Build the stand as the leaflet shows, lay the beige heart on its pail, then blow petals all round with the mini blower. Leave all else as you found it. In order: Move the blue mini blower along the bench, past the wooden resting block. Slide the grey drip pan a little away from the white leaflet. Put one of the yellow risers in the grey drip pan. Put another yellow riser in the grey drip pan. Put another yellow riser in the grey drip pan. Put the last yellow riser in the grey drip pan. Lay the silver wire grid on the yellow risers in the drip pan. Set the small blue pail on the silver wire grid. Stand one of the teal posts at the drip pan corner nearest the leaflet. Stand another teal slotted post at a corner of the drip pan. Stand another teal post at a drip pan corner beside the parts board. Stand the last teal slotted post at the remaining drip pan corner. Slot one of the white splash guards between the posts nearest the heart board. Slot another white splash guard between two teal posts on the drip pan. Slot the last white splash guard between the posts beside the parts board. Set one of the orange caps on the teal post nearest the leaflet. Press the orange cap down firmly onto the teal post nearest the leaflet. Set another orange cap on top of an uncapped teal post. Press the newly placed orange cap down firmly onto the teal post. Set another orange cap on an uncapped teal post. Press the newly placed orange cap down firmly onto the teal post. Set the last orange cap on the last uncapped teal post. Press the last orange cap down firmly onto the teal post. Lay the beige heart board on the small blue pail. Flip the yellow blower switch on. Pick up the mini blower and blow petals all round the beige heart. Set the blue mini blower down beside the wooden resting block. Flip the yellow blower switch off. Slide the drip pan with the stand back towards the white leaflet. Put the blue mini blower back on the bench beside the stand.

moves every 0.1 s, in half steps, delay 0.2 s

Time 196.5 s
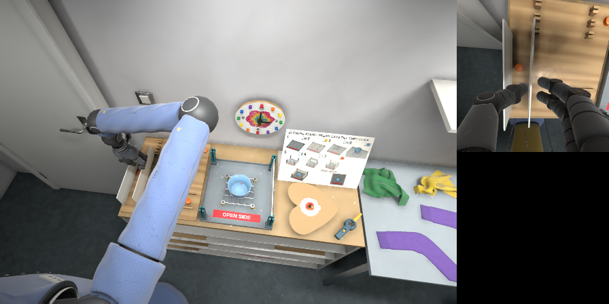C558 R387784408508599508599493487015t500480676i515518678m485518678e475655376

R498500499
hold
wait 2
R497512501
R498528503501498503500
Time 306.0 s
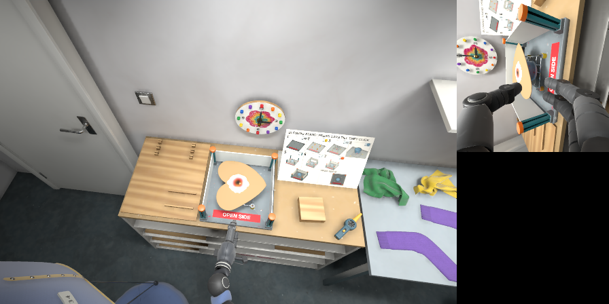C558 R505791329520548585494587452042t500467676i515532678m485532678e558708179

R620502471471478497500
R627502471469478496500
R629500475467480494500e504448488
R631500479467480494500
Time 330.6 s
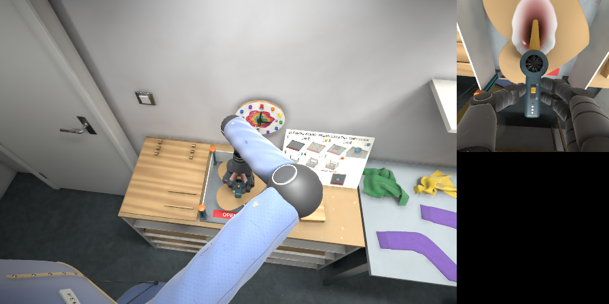C558 R509777374498596471600500491023t500477676i515523678m485523677e532636307

R498496503
R498496503
R497496505
hold
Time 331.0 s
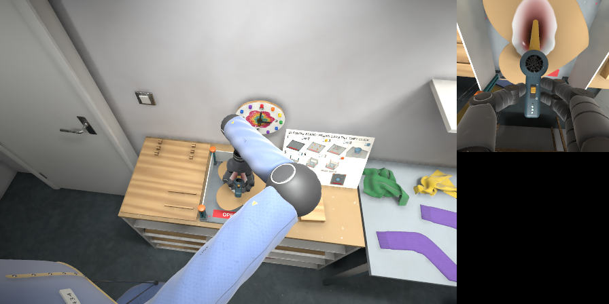C558 R509777374498596471600500491023t500477676i515523678m485523677e531636308

R498496503
R498496503
R497496505
R497498505
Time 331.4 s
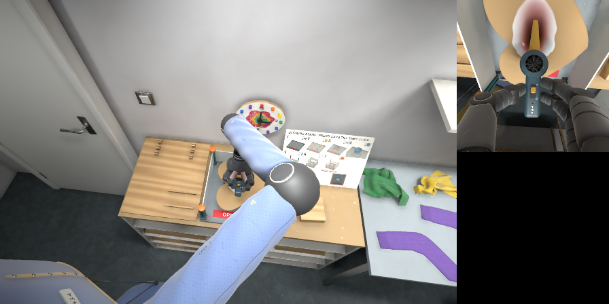C558 R509777376498596471600500491023t500477676i515523678m485523677e531636309

R498498503
R498496503
R498496503
R498496503
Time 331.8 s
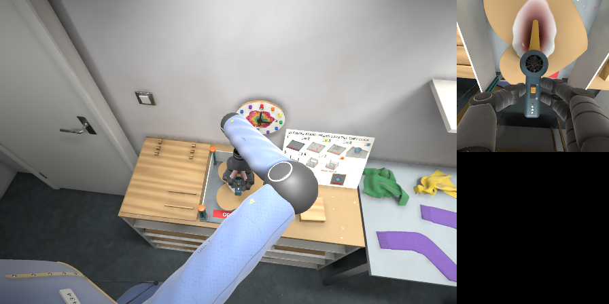C558 R509777377498596471600500491023t500477676i515523678m485523677e530636309

R498496503
R498496503
R498496503
R498496503
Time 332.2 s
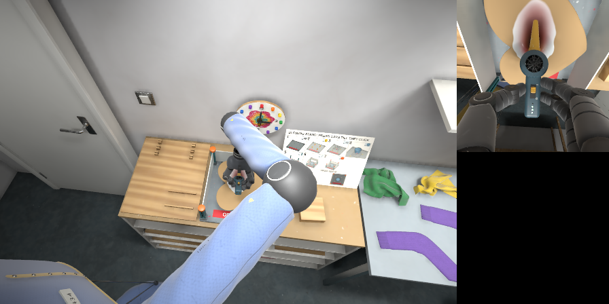C558 R509777378498596471600500491023t500477676i515523678m485523677e530636310

R498496503
R498498503
R497498505e493502507
Re493500507
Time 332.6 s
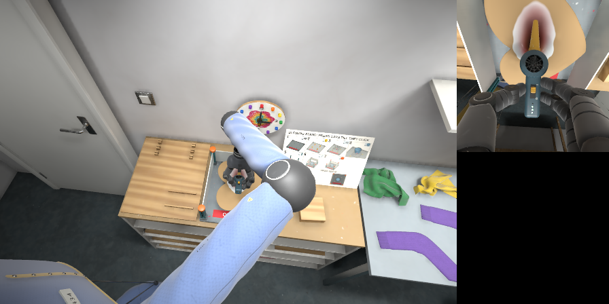C558 R510777379498596471600500491023t500477676i515523678m485523677e529637311

R496496502
R498496503
hold
R497496501
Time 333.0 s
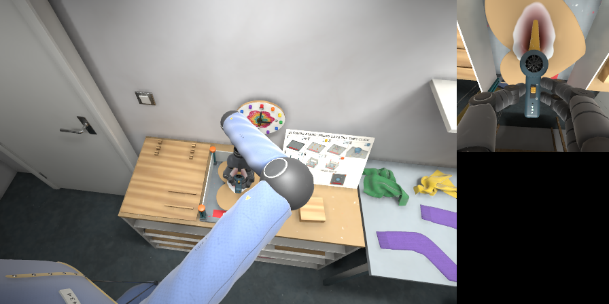C558 R509777379498596471600500491023t500477676i515523678m485523677e528636312

hold
hold
hold
R487490491500512500500
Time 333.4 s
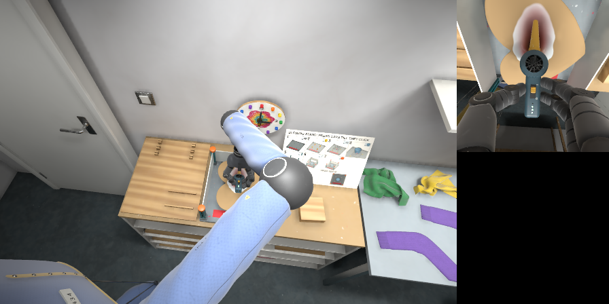C558 R510777380498596471600500491023t500477676i515523678m485523677e528636312

R474480482500528500500
R462472471502542501500
R451468466502554501500
R441472469500562500500
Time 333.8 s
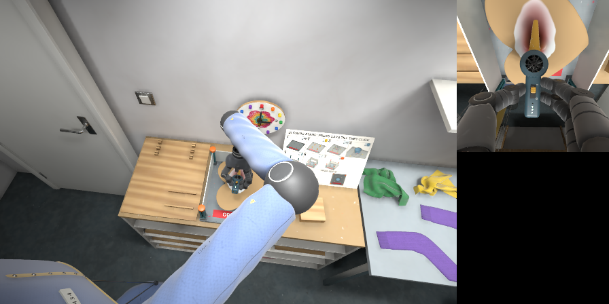C558 R506775377494596472597500477023t500477676i515523678m485523677e530636309

R436482480499564502500
R432496497499566502500
R430508510499564502500
R434514515499558502500e515548489
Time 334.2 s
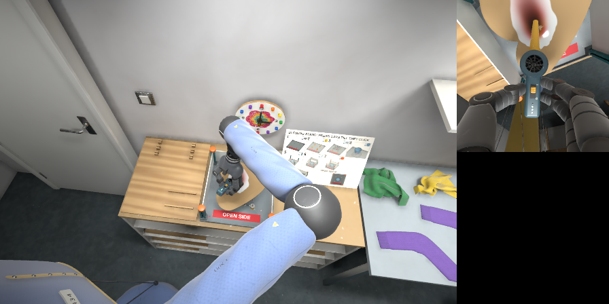C558 R493770372482596479576500435023t500477676i515523678m485523677e541640298

R446516514500548500500
R464522509502530501500
R483524503502514501500
R494514501
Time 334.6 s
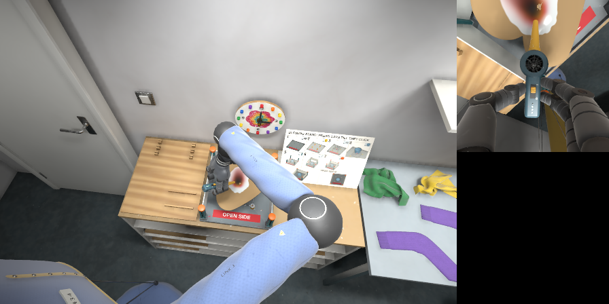C558 R480774375475596487545499411023t500477676i515523678m485523677e545649295

R499500502
R502496501
R502496501
R502498501
